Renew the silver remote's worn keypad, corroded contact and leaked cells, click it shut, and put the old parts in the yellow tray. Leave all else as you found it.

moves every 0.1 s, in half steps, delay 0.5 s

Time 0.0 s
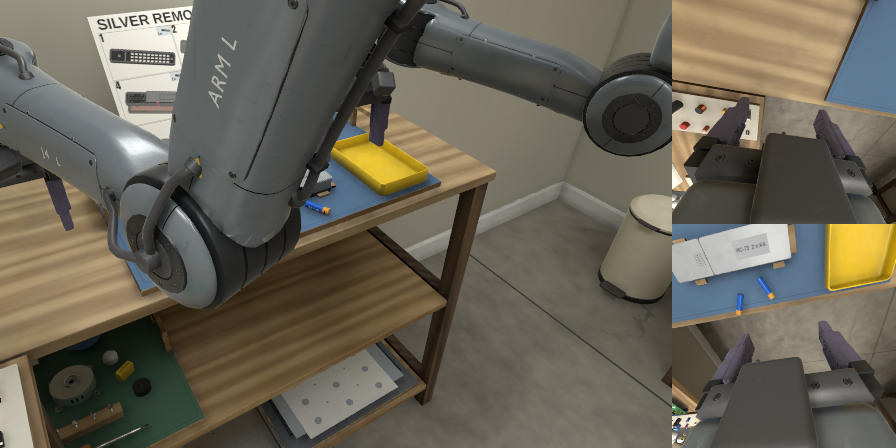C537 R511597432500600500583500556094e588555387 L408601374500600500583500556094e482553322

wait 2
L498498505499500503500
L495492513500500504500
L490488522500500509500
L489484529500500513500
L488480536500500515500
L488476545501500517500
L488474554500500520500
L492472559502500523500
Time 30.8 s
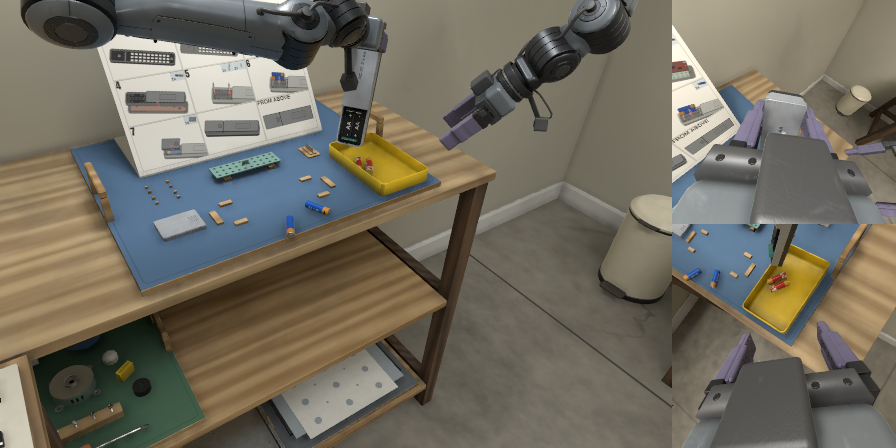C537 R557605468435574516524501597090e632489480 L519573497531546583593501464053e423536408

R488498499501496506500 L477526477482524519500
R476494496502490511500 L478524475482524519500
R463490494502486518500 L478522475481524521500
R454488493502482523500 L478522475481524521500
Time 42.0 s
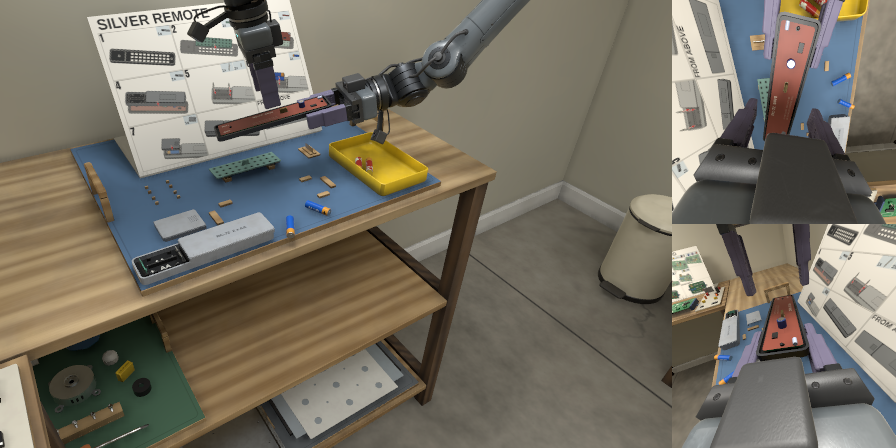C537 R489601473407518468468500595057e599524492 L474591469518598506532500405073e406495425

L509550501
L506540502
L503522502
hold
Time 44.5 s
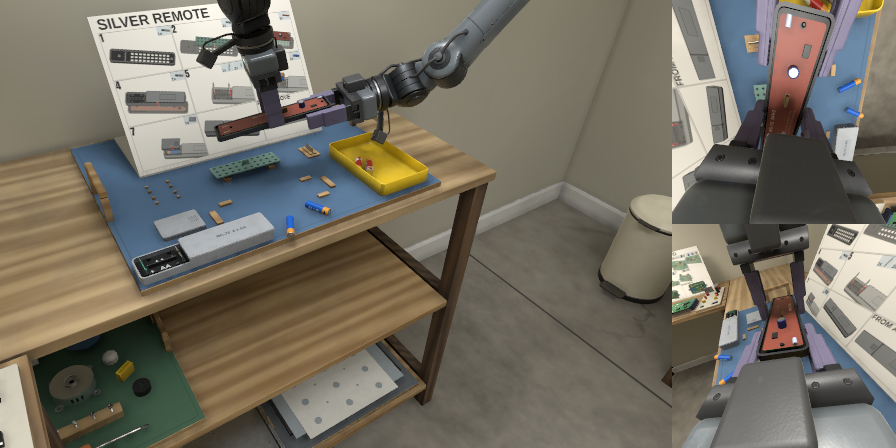C537 R489601473407518468468500595057e599524492 L476602469518598506532500405053e409502426

R534494511
R559488520
R579486529e540458501
R576488527502498494500
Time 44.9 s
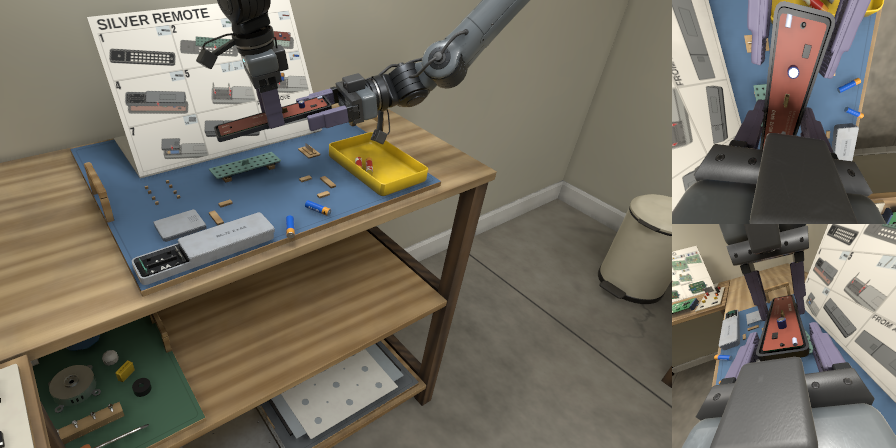C537 R489601473407518468468500595070e599524492 L476602469518598506532500405053e410502426

R554492517507496483500
R534496506510494475500 L500506493499496502500
R527498504513492470500 L501518477498492506500
R523500501512492467500 L505532457496488509500e510520500
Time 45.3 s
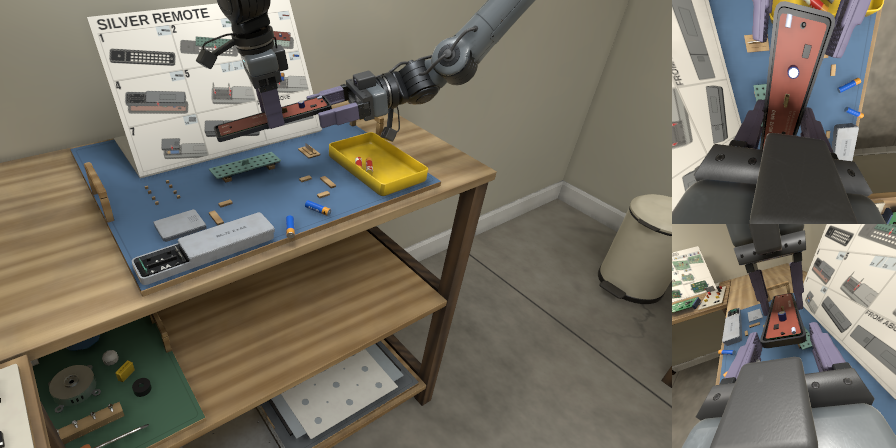C537 R499600477407518468468500595070e606517492 L476602469518598506532500405053e410502426

R522500500512492467500 L506544444495484511500e514526500
R518504498515492467496 L507554437494480513500
R513508495515494467500 L506560434494478513500
R509512490515494467489 L506562441494482513500
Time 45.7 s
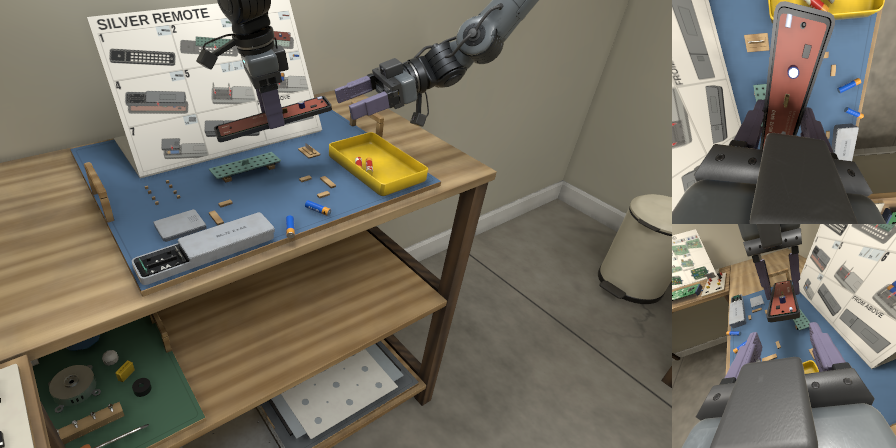C537 R510598480412533467465500594070e613506494 L476603468516598506534500406053e410503425

R505514489516492470500 L504562455496486509500
R502516489516492470493 L503556471498488506500
R502516487517494468500 L501544481498492503500
R503516488519494469493 L500526490
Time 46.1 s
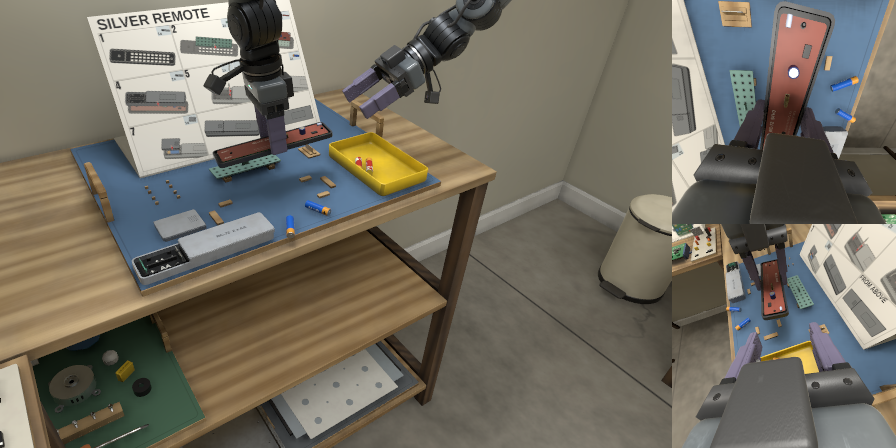C537 R514599480425557467460499591070e615498495 L477614455507600503546500411053e414511424

R505516489519494469500e460508524 L499510497
R505514489517494468493
R503514488517494468500
R505514489517494468493
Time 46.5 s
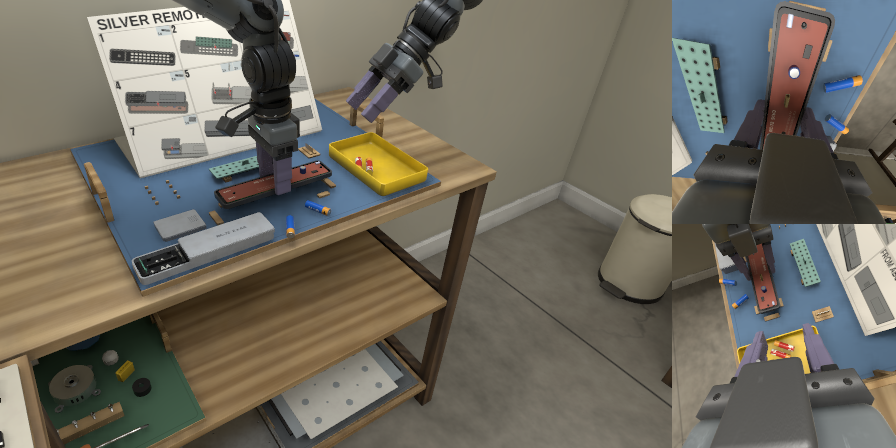C537 R516602477443577472455499589052e612498498 L478627446501600501556500417053e419520422

R505512489517494468500
R504512491516494470494
R504512491517494471500
R504510491515496474497
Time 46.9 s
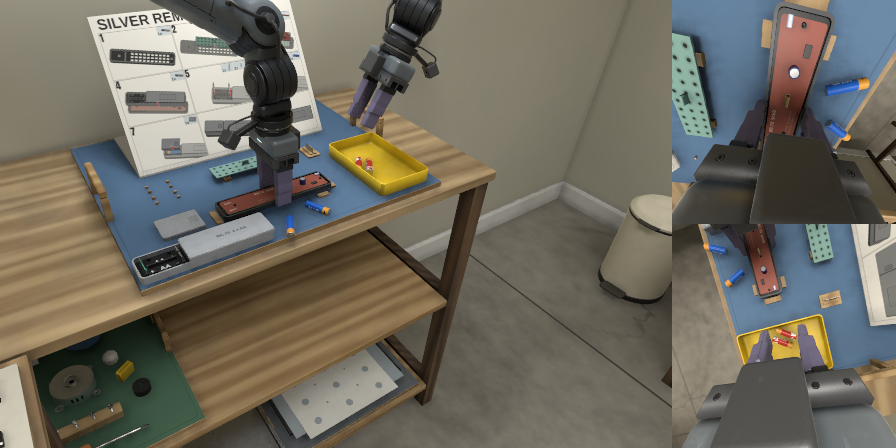C537 R517605475464592482450498587038e602501503 L478629446500600500556500417053e419520422

R503508492511498481500e430514511
R502504497506498487500
hold
hold
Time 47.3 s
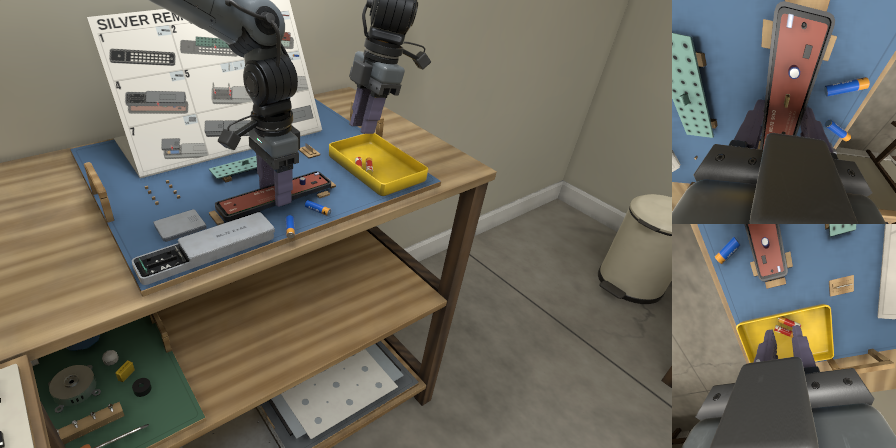C537 R518608472487599493446499584025e585507508 L478629445500600500556500417053e419520422

hold
L500502500499500502500
L500504500
L500504500
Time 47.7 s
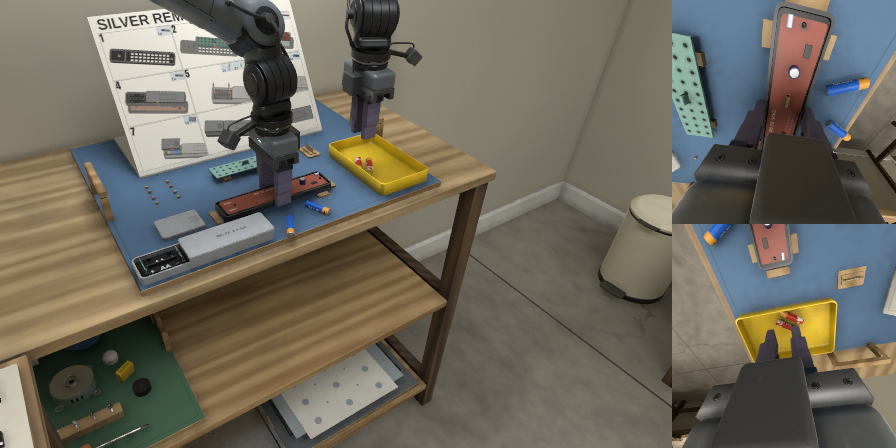C537 R518609471500600500444500583022e574509510 L478629445500600500556500417053e419520422

L500506500
L500506500
L502506501
L500506500
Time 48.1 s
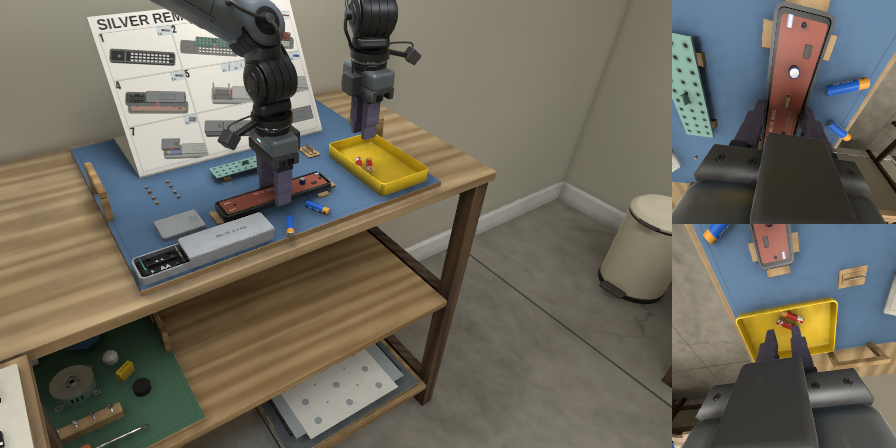C537 R518609471500600500444500583022e574509510 L478629446500600500556500417053e420521422

L500504500
hold
hold
L498502499500500500510
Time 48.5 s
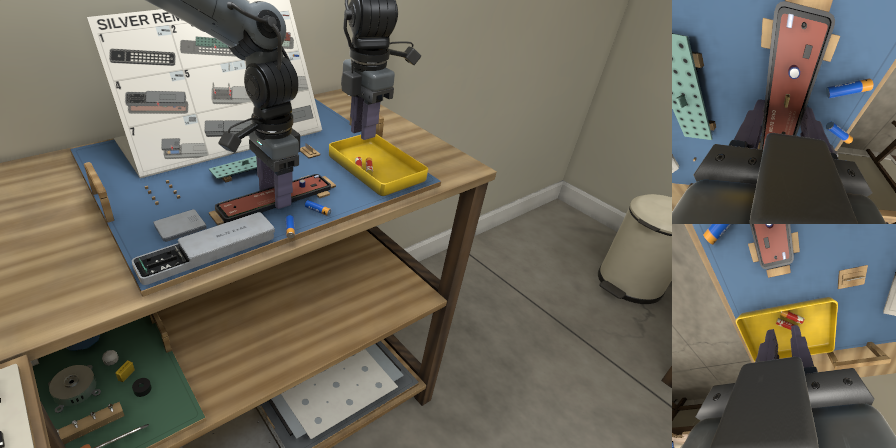C537 R518609471500600500444500583022e574509510 L478631445500600500556500417053e420521422

L500502500500500500508
hold
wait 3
L502488501e499490509
L503466502
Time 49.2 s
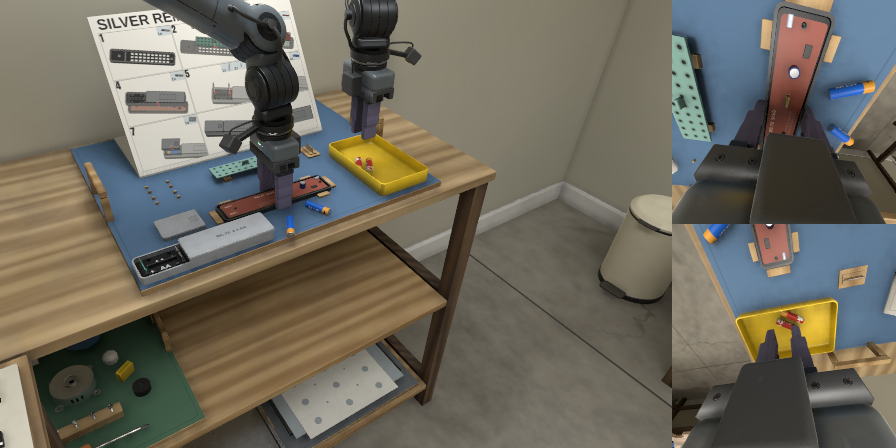C537 R518609471500600500444500583022e574509510 L478631446499600500556501417053e420522422

L520458513500500500480
L544466532
L558480539500500500484
L551490532
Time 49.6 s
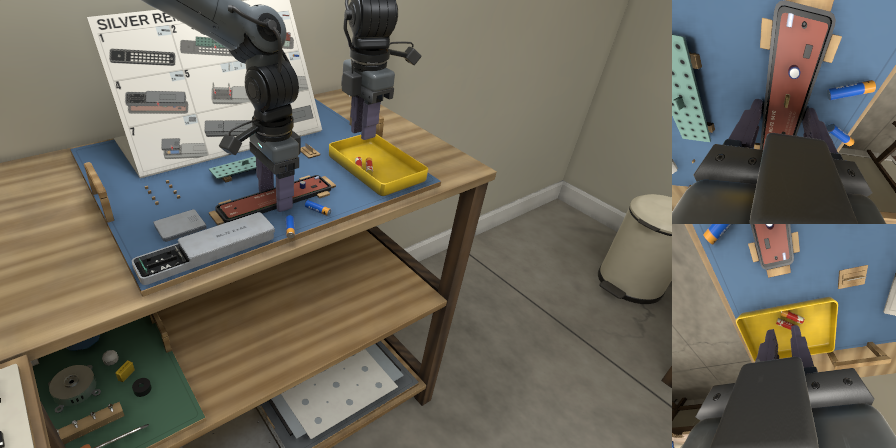C537 R518609471500600500444500583022e574509510 L478631445500600500556500417061e420521422

L531496521
hold
L502500501
hold
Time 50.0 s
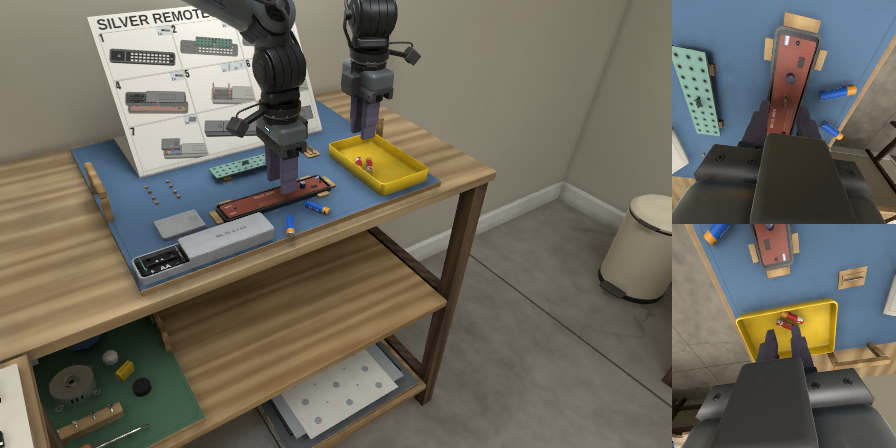C537 R518609471500600500444500583022e574509510 L485624450500600500556500417034e426519427

hold
L500514500
L500526500
L501528498e508506498
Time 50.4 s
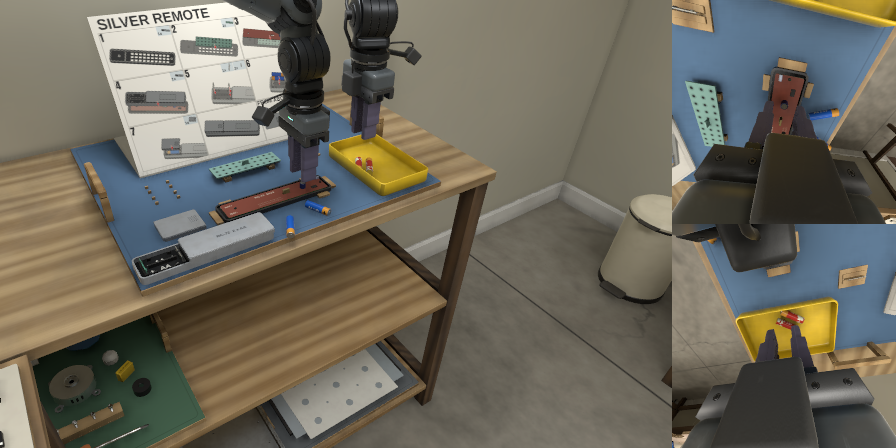C537 R518609471500600500444500583022e574509510 L491623454499600500556500417031e430519429

L501522498
L500512500
hold
hold
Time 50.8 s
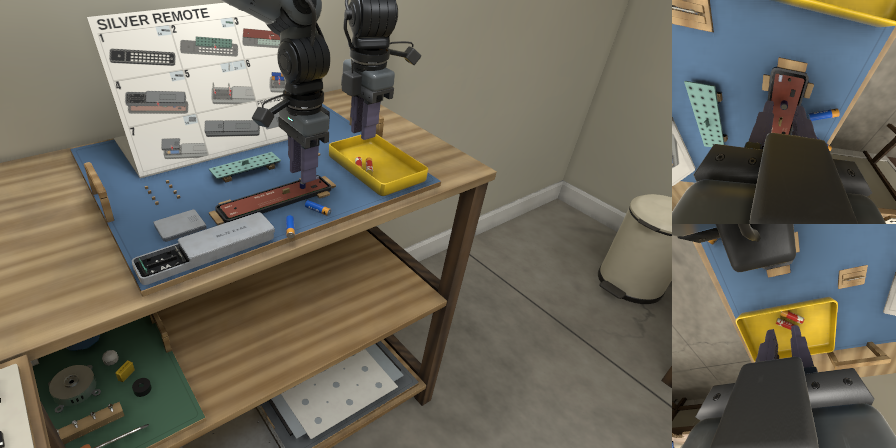C537 R518609471500600500444500583022e574509510 L491625454499600500556500417031e431521429

L499500502500502500495
hold
hold
hold
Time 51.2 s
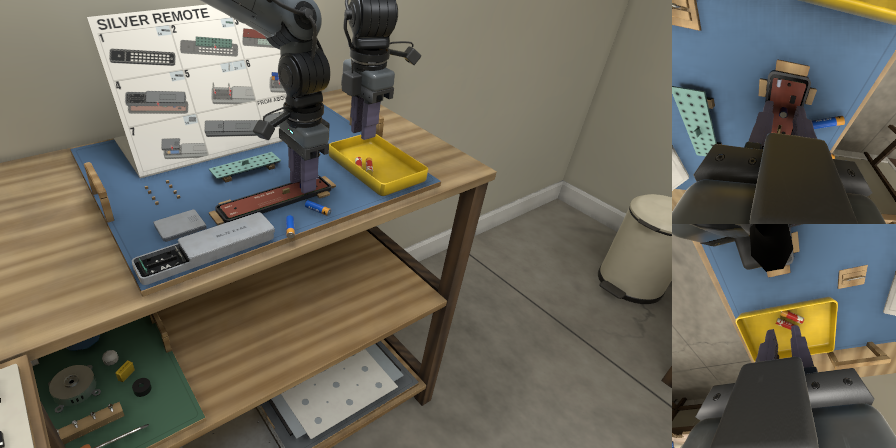C537 R518609471500600500444500583022e574509510 L491629454499600500556500417031e432522429

hold
L500500500500500500495
hold
L500500500500500500495
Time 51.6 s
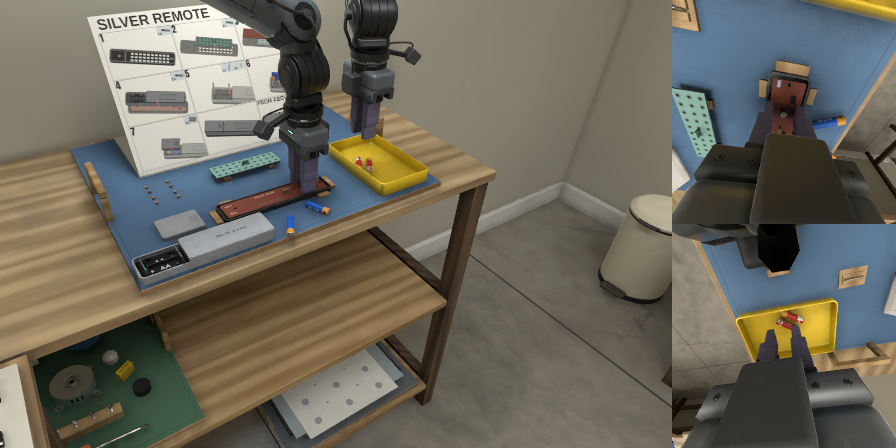C537 R518609471500600500444500583022e574509510 L491629454499600500555500417031e432521429

hold
L500500500500500500495
hold
L500500500500500500497
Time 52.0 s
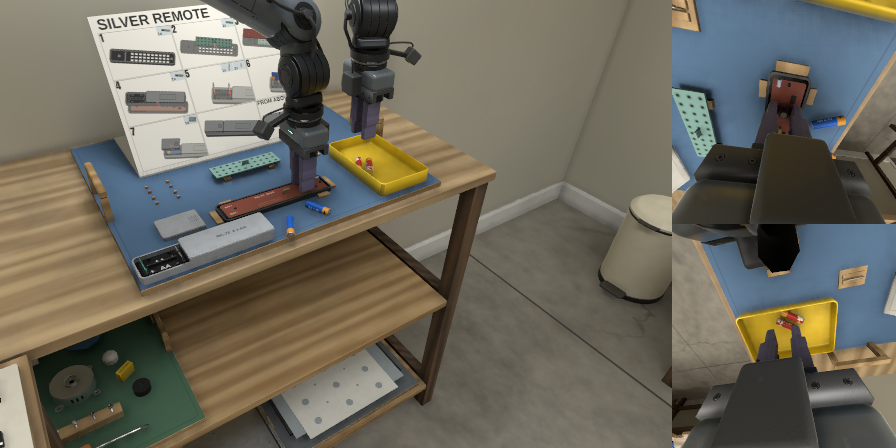C537 R518609471500600500444500583022e574509510 L491629454499600500555500417021e432521429

hold
L500500500500500500497
hold
hold
